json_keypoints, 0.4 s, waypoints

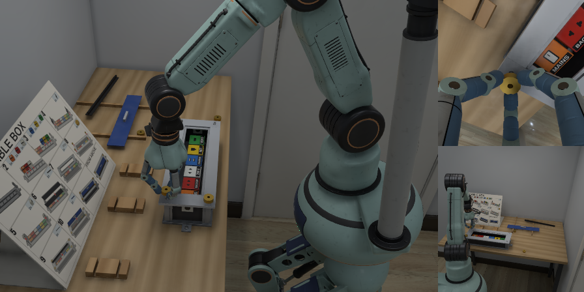R 392 118 908, 0 0 -100, -100 -5 0, 18, tips 0 -18 146, 15 8 146, -15 8 146. Base. Camera 281 896 1620, -1 -80 -59, -100 -3 6
{"arm": {"points": [392.0, 118.7, 1028.0, 411.2, 119.2, 908.0, 372.8, 117.3, 908.0], "thumb": [0.0, -18.0, 146.3], "index": [15.0, 7.6, 146.4], "middle": [-14.6, 8.3, 146.3]}, "base": [0.0, 0.0, 0.000]}

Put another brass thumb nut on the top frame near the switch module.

{"arm": {"points": [390.3, 118.6, 1025.3, 401.9, 118.8, 905.3, 378.7, 117.8, 905.3], "thumb": [0.0, -6.6, 141.0], "index": [1.7, -1.4, 139.1], "middle": [-1.3, -0.6, 139.1]}, "base": [0.1, -0.2, 0.000]}
